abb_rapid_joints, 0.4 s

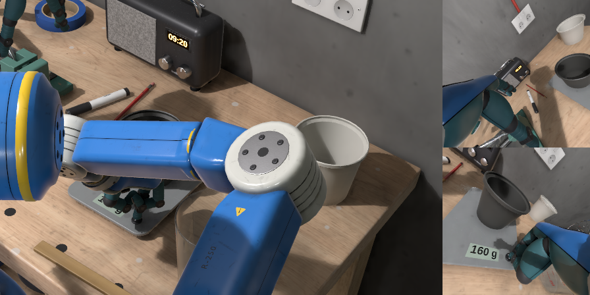R joints 113 14 -88 104 79 -94 132, 422 143 916, 0 0 -100, 94 -34 1, 0, tips 21 44 80, 17 48 125, 6 44 74. L joints 27 77 25 114 80 -109 25, 450 415 1108, 0 0 -100, -100 0 0, 96, tips 15 12 123, 21 -106 124, 4 -106 125. Torso joints 504. Camera -134 -457 1790, 59 47 -66, 67 -74 7
T_ROB_R: MoveAbsJ [113.2,14.0,-87.7,103.9,78.8,-93.5,132.3], vmax, fine, tool0;
T_ROB_R: g_MoveTo 0.0;
T_ROB_R: Set_thumb [21.4,44.2,80.3];
T_ROB_R: Set_index [17.2,48.2,124.7];
T_ROB_R: Set_middle [6.3,43.6,74.3];
T_ROB_L: MoveAbsJ [27.4,76.5,25.2,114.1,80.0,-109.3,25.1], vmax, fine, tool0;
T_ROB_L: g_MoveTo 96.0;
T_ROB_L: Set_thumb [15.1,11.9,123.1];
T_ROB_L: Set_index [21.2,-105.6,124.2];
T_ROB_L: Set_middle [4.1,-106.2,125.3];
Set_torso [504.1];

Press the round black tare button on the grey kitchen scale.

T_ROB_R: MoveAbsJ [112.3,13.4,-88.5,103.5,77.9,-92.9,132.7], vmax, fine, tool0;
T_ROB_R: Set_thumb [21.8,44.8,79.9];
T_ROB_R: Set_index [17.3,47.9,125.0];
T_ROB_R: Set_middle [6.3,43.6,74.2];
T_ROB_L: MoveAbsJ [27.4,76.5,25.0,113.8,79.9,-109.1,24.9], vmax, fine, tool0;
